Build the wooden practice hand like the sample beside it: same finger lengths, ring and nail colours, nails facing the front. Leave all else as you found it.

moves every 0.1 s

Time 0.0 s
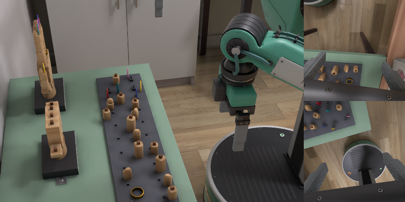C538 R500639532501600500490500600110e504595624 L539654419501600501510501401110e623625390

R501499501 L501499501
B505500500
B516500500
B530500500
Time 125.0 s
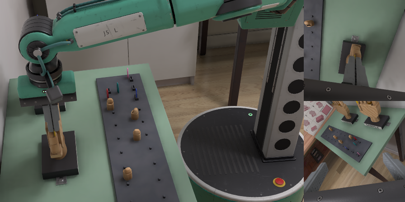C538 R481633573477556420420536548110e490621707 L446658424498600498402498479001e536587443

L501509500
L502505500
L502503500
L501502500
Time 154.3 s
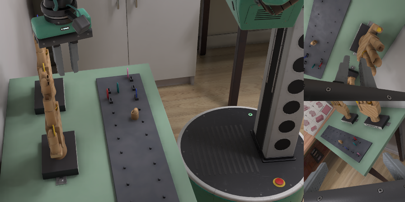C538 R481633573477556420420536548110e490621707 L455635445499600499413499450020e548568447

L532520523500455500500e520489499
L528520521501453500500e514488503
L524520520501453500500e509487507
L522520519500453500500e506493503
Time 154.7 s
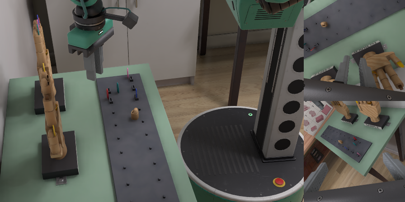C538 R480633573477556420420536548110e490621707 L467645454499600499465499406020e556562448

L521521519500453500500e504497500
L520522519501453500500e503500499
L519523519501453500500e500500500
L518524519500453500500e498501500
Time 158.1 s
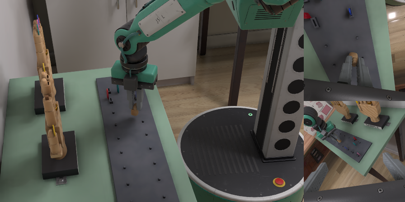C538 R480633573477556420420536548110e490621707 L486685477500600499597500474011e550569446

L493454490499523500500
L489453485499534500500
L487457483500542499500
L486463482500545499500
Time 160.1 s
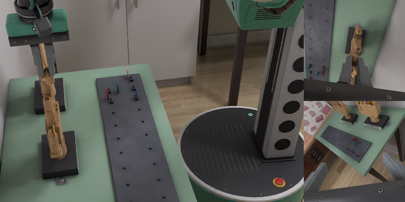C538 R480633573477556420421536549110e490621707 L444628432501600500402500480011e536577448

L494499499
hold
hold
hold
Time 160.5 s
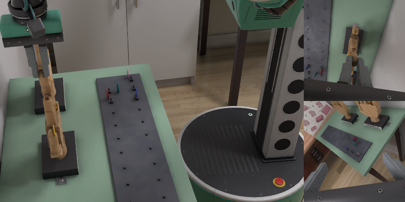C538 R481633573477556420420536548110e490621707 L442628432500600499402500480011e534577449

L501503501500500501500
L501507501
L501511500
L501512500
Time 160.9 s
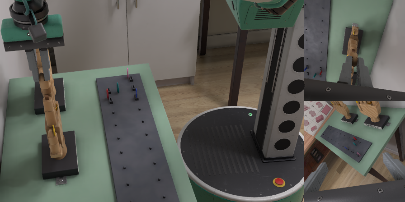C538 R480633573477556420420536548110e490621707 L442631431499600499402499480011e534578448

L501512501
L502510502
L501507501
L501505501
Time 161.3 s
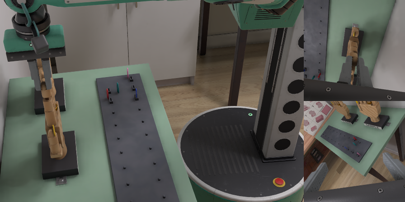C538 R480633573477556420420536548110e490621707 L442636431500600499402499480011e535580447

L501506501
L502508501
L502512501
L501516500
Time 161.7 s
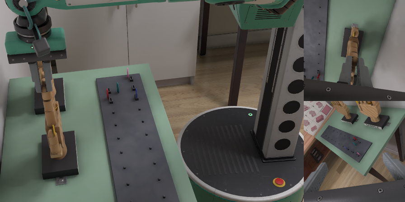C538 R481633573477556420420536548110e490621707 L442638432499600499402498480011e535581447

L501518500
L501518500
L501519500
L501518499
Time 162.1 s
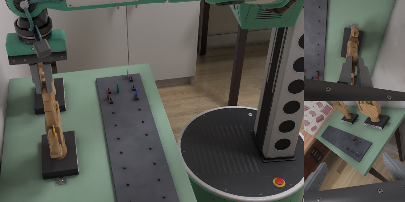C538 R481633573477555420420536548110e490621707 L442639432498600499402498480011e534581447

L501513499
L502508499
L502504499
L502501499
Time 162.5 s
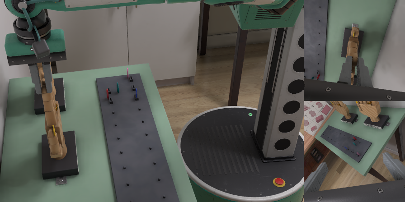C538 R480633573477556420421537548110e490621707 L442639432499600499402499480011e534581447

L502500500
hold
hold
L501499500
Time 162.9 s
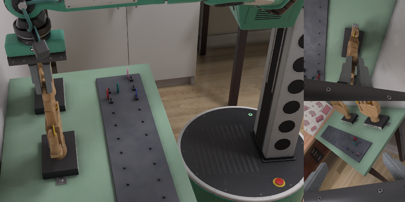C538 R480633573477556420420536548110e490621707 L442639432499600499402499480011e535581447

L501498500500500500510
L501498501500500500509
hold
hold
L501498501
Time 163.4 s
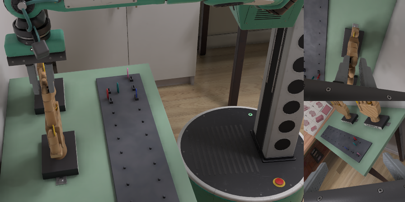C538 R480633573477556420420536548110e490621707 L442639431500600500402500480020e535581447

L501493501
L502488501
L508485504
L515485508500500500494
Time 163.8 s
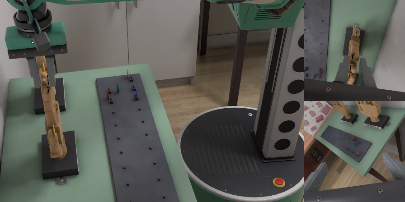C538 R480633573477556420420536548110e490621707 L444634432500600500402500480020e536579447

L524493518499499500500
L530503528499498500500
L530513537500497500500
L527520541500496500500
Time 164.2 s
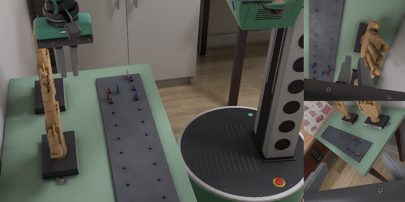C538 R481633573477556420420536548110e490621707 L455637445499600499403499477014e547577442

L522524543500495500500
L518526543501495500500
L515527544501495500500
L513529544501494500500
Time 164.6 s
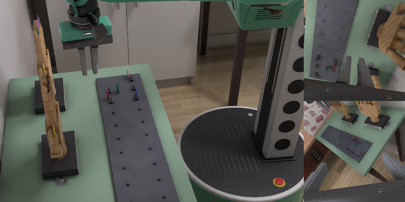C538 R480633573477556420420536548110e490621707 L462649464499600499405499469014e551578440

L511530543500494499500
L509531542500495499500
L507533542501495500500
L506534542501495500500
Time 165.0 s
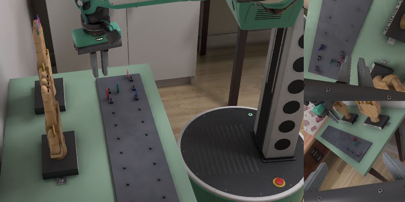C538 R480633573477556420420536548110e490621707 L465664482500600499408500461014e545577443

L505534540500496500500
L504535538500497500500
L503534531501498500500
L502530523501498500500
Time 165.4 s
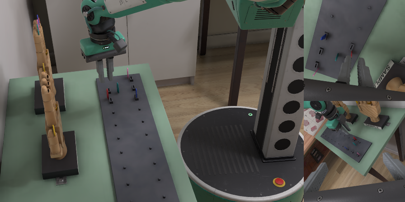C538 R480633573477556420420536548110e490621707 L465679497500600499410500457014e533578450

L501521514
L501513507
L501506502
hold
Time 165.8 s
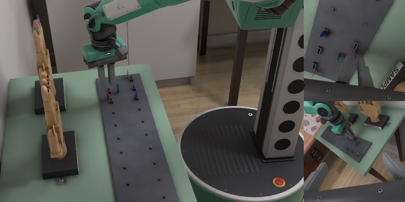C538 R480633573477556420420536548110e490621707 L465684499500600499410500457014e528580452

hold
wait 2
L500502500
L500505500
L501508500
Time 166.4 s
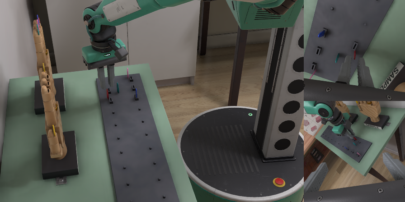C538 R480633573477556420420536548110e490621707 L465685499500600499410500457014e528580452

L501509500
L501508500
L501507501
L501504501
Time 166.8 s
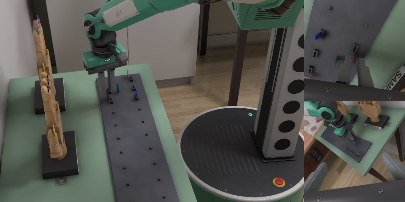C538 R480633573477556420420536548110e490621707 L465689499500600499410500456014e526582452

L501502500
hold
L501499500500500501486
hold
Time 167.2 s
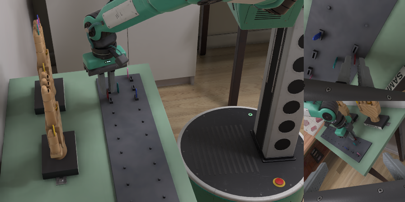C538 R480633573477556420420536548110e490621707 L465690499500600499410499457014e526582452

hold
hold
L501496501
L501490501
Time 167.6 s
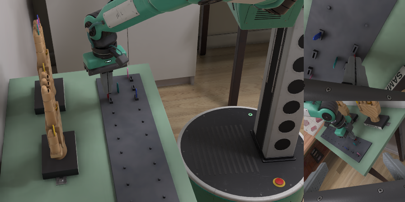C538 R480633573477556420420536548110e490621707 L465690499499600499410499457001e526582452

L501480500
L501468499
L500458496500501500500
L498453491500502500500
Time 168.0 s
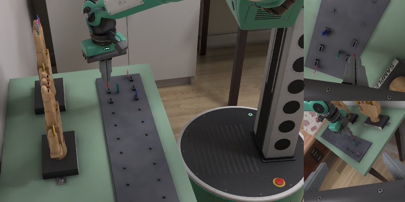C538 R480633573477556420420536548110e490621707 L465677498499600499410499457001e532577451

L496452484500503499500
L493454477499505499500
L491458473499506500500
L490461469500506500500
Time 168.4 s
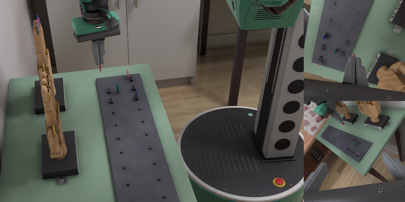C538 R480633573477556420420536548110e490621707 L463660491500600499407500462001e540573448

L488464466500507500500
L487467465500507500500
L485469464500507500500
L483471463499506500500
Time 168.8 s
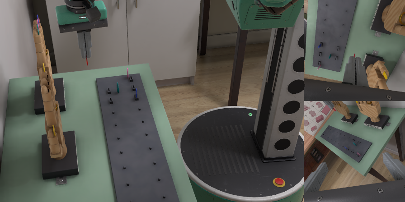C538 R480633573477556420420536548110e490621707 L456643473500600500404500473001e544573445

L480474462499505500500
L477477463499504500500
L476482467500503500500
L476488473
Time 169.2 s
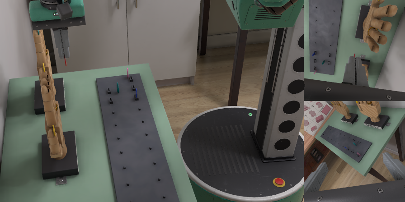C538 R480633573477556420420536549110e490621707 L447633457501600500402501479001e540574448

L479494482
L485498491
L492500497
hold
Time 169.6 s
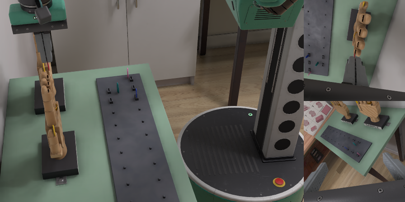C538 R480633573477556420420536548110e490621707 L440632451501600500402501480001e533575451

L500499501
hold
hold
hold
L502503501499500501500
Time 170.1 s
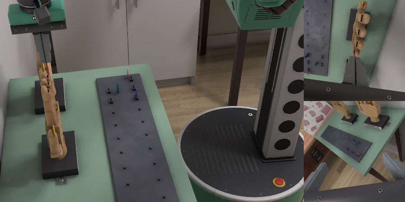C538 R480633573477556420420536548110e490621707 L440633451500600500402500479001e533575451

L502508502499500502500
L502510501
L501510500
L501508501
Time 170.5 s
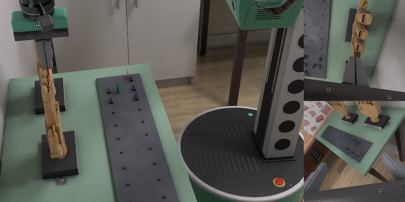C538 R480633573477556420420536548110e490621707 L440637451499600499402499479001e534576450

L501505501
L500502501
L500501501
L501502501
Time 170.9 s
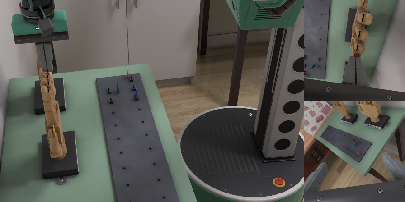C538 R481633573477556420420536548110e490621707 L440639452499600499402498479001e533577450

L501503501
hold
hold
hold
L502503500
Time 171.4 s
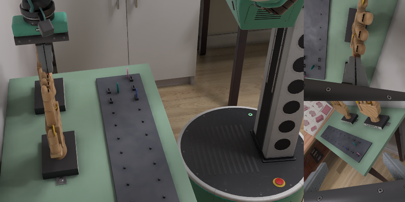C538 R480633573477556420420536548110e490621707 L440639452499600499402498479001e533577450

L502505500
L501507500
L501509500
L501511500
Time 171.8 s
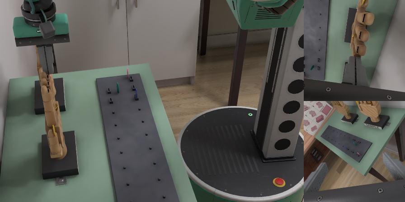C538 R481633573477556420420536548110e490621707 L440640452498600499402498479001e533578449

L501513500
hold
hold
L501510500
L501506500
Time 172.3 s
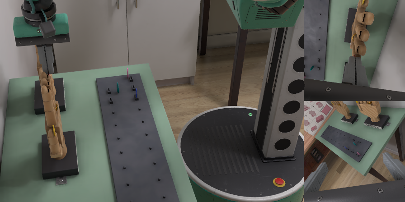C538 R481633573477556420420536548110e490621707 L440640452498600499402498479001e533578449

L501503500
L501501500
hold
hold
L501501501500499500513
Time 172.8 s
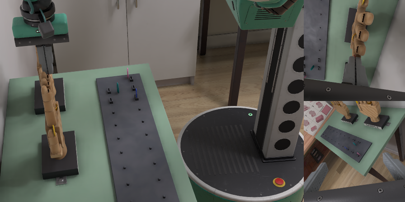C538 R480633573477556420420536548110e490621707 L440640452499600499402499479001e533578449

hold
L501500501
hold
L502494501
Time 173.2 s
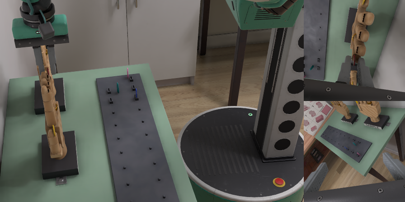C538 R480633573477556420420536548110e490621707 L440641452499600499402499479014e533578449

L501488501
L504485502
L511486505
L521493512
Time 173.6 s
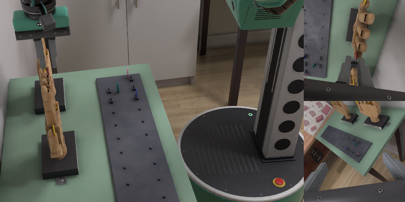C538 R480633573477556420420536548110e490621707 L441636452499600499402499478014e535576449

L531504520
L536515526
L537522531
L536526533
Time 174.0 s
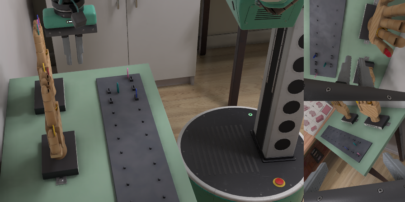C538 R481633573477556420420536548110e490621707 L455642463499600499402498479014e546575443

L534528534
L533530534500501499500
L531531533
L530533533
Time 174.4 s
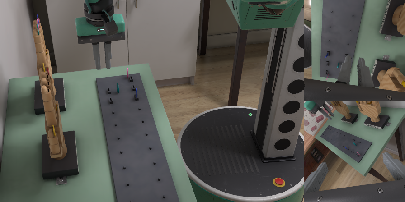C538 R480633573477556420420536548110e490621707 L469655478499600499402499479014e551577440

L529534533
L528535532
L527536532501500499500
L524536529
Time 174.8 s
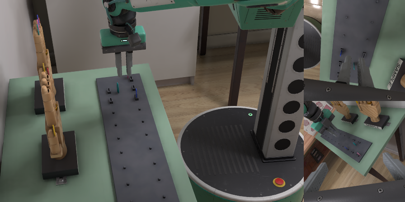C538 R481633573477556420420536548110e490621707 L480671492500600499402500479014e548579441

L519533524e482508504
L513527517
L508519509
L504510504
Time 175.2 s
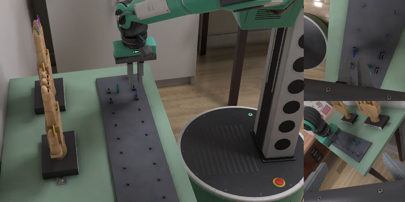C538 R480633573477556420420536548110e490621707 L486683500500600499402500479014e542581442

hold
hold
L501499500
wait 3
L500500500
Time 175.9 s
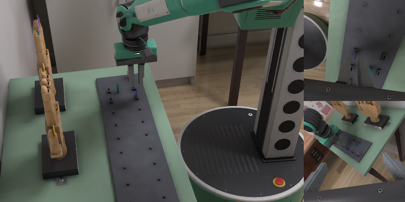C538 R480633573477556420420536548110e490621707 L486684500500600499402500479014e542582442

hold
hold
hold
L501502500
L501505500
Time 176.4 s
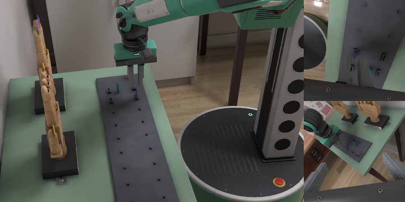C538 R480633573477556420420536548110e490621707 L486685500500600499402500479014e541582442

L500508501
L500509501
L501509500
L501507500
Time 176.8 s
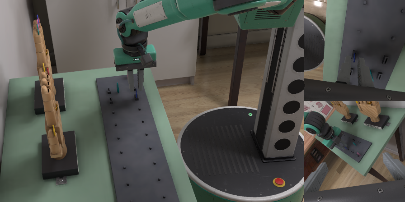C538 R480633573477556420420536548110e490621707 L486688500500600499402500479014e539583443

L501504501
hold
hold
L501499500500500500486
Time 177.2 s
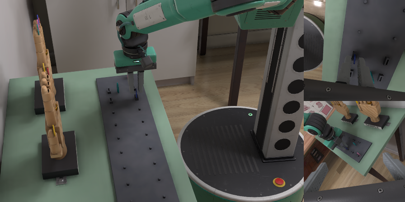C538 R480633573477556420420536548110e490621707 L486690500500600499402500479014e538584443

hold
hold
hold
hold
L501493500
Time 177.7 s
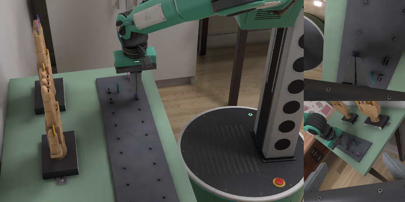C538 R480633573477556420420536548110e490621707 L486690500500600499402500479001e538584443

L501485500
L500472498
L497461494
L493455488
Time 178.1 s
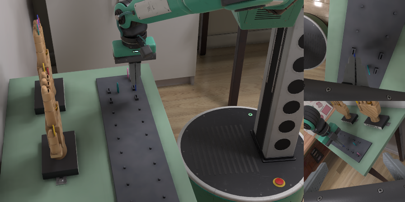C538 R480633573477556420420536548110e490621707 L485679498500600499402500479001e544580442

L489453483
L486455478
L484458475
L481460472
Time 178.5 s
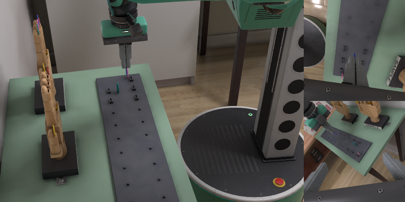C538 R480633573477556420420536548110e490621707 L479660489500600500402500479001e553577440

L480462470
L478465469
L477467468e497499502
L476469467
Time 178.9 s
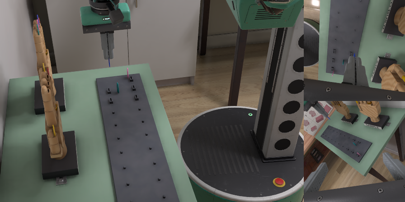C538 R480633573477556420420536548110e490621707 L470645475500600500402500479001e555576440

L474471466
L472473466
L472475466
L470477466
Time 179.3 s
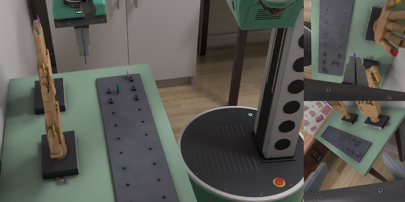C538 R480633573477556420420536549110e490621707 L459634461500600500402501479001e549574443

L468480468
L469486473
L472492479
L479497488
